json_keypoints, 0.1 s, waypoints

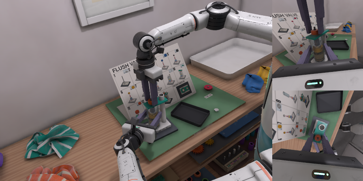R 532 -20 191, 0 0 -100, -93 36 0, 37. L 532 -17 115, 14 -97 -20, -99 -15 0, 56. Base. Camera 163 523 682, 53 -65 -55, -83 -54 -15
{"right": {"points": [531.9, -20.2, 310.7, 559.1, -30.6, 190.8, 505.8, -9.7, 190.5]}, "left": {"points": [515.2, 99.5, 138.5, 494.8, -22.5, 114.9, 569.8, -11.5, 114.9]}, "base": [0.0, 0.0, 0.000]}

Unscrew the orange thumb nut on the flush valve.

{"right": {"points": [532.7, -19.8, 311.1, 541.7, -23.8, 191.1, 522.8, -16.4, 191.1]}, "left": {"points": [515.5, 100.7, 132.2, 497.4, -20.7, 107.0, 568.5, -9.9, 107.0]}, "base": [0.3, 0.0, -0.001]}
